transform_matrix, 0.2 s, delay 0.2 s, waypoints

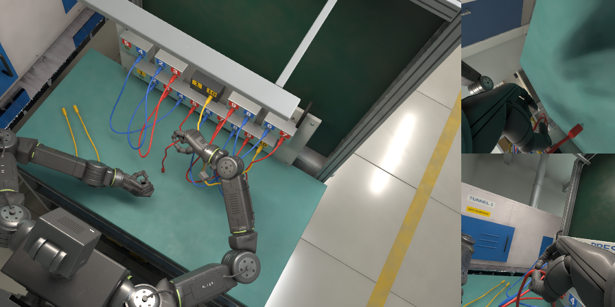R 530 -23 306, -23 73 -65, 47 66 58, 0, tips 14 31 91, 16 45 91, 5 38 53, -8 36 47, -18 35 43. L 448 11 90, 84 -39 -38, 47 87 16, 14, tips 14 -21 90, 14 -58 91, 5 -37 63, -8 -33 56, -18 -33 50. Base. Camera 16 -312 1710, 38 8 -92, 49 -86 13
right matrix: -0.854 0.469 -0.227 0.530 0.172 0.665 0.727 -0.023 0.491 0.582 -0.648 0.306; gripper: 0.000; thumb: 0.014 0.031 0.091; index: 0.016 0.045 0.091; middle: 0.005 0.038 0.053; ring: -0.008 0.036 0.047; little: -0.018 0.035 0.043
left matrix: -0.264 0.471 0.842 0.448 0.312 0.868 -0.387 0.011 -0.913 0.160 -0.376 0.090; gripper: 0.014; thumb: 0.014 -0.021 0.090; index: 0.014 -0.058 0.091; middle: 0.005 -0.037 0.063; ring: -0.008 -0.033 0.056; little: -0.018 -0.033 0.050
base: 0.000 0.000 0.000

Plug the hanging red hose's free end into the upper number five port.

right matrix: -0.859 0.461 -0.221 0.531 0.172 0.668 0.724 -0.023 0.482 0.584 -0.653 0.306; thumb: 0.017 0.048 0.080; index: 0.019 0.031 0.082; middle: 0.005 0.037 0.054; ring: -0.009 0.035 0.047
left matrix: -0.256 0.479 0.840 0.506 0.324 0.861 -0.392 0.009 -0.911 0.171 -0.375 0.070; gripper: 0.015; thumb: 0.014 -0.019 0.090; little: -0.017 -0.033 0.049
